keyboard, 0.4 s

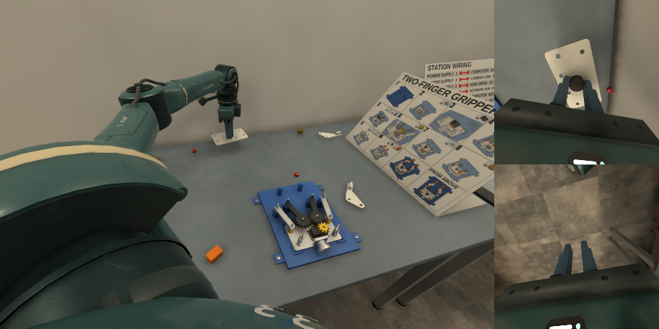R 459 313 -132, 0 100 -1, -26 1 97, 18. L -66 404 664, 0 100 1, 10 -1 99, 26. Base. Head 46 40. Camera 483, 0 65 76, 100 0 0

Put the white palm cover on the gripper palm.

L> d33 r32 s52 e26 x12
